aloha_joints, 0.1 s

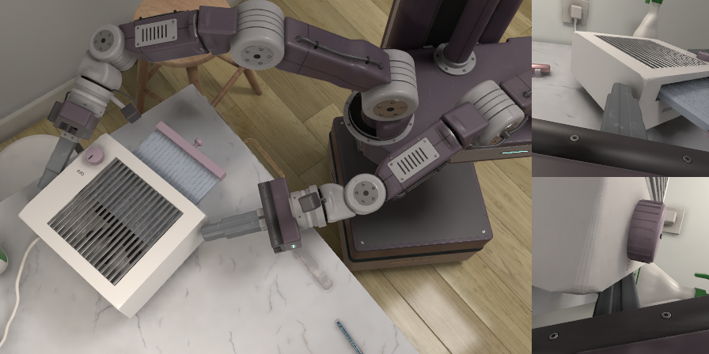R joints 96 52 54 77 61 -29, 215 -817 849, 80 -50 -33, 45 13 88, 0. L joints -63 67 36 103 21 73, 329 -544 847, 11 -98 -14, -99 -11 0, 0. Torso joints 361. Camera 632 -477 1733, -41 4 -91, 9 100 0
[-1.100, 1.165, 0.637, 1.804, 0.364, 1.276, 0.00, 1.678, 0.912, 0.939, 1.337, 1.056, -0.499, 0.00, 0.361]

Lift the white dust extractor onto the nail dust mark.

[-1.153, 1.249, 0.546, 1.831, 0.340, 1.251, 0.00, 1.690, 1.000, 0.847, 1.341, 1.126, -0.511, 0.00, 0.361]
